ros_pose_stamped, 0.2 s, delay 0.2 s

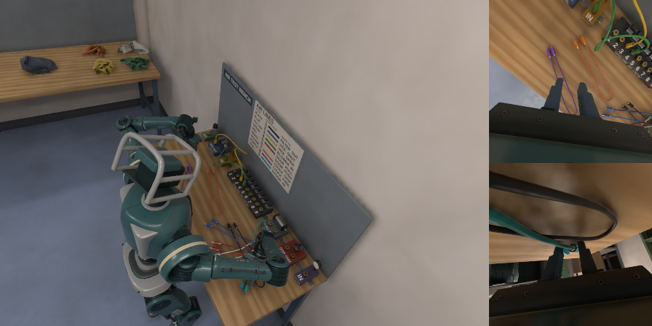R 328 -266 24, -57 -41 -71, 58 -81 0, 27. L 333 383 284, 25 14 -96, 47 -89 0, 27. Base. Camera -125 -667 1344, 43 56 -70, 86 -50 13
right_pose: {position: {x: 0.3285, y: -0.2665, z: 0.0242}, orientation: {x: 0.880, y: 0.282, z: -0.362, w: 0.117}}
right_gripper: {position: 0.0267}
left_pose: {position: {x: 0.3331, y: 0.3827, z: 0.2844}, orientation: {x: -0.961, y: -0.237, z: -0.138, w: 0.037}}
left_gripper: {position: 0.0268}
base: {forward: 0.0000, left: 0.0000, turn_left: 0.000}

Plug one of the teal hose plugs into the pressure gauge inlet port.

right_pose: {position: {x: 0.3239, y: -0.2718, z: 0.0272}, orientation: {x: 0.872, y: 0.297, z: -0.368, w: 0.126}}
right_gripper: {position: 0.0237}
left_pose: {position: {x: 0.3332, y: 0.3826, z: 0.2844}, orientation: {x: -0.961, y: -0.237, z: -0.138, w: 0.037}}
base: {forward: 0.0000, left: 0.0002, turn_left: 0.000}
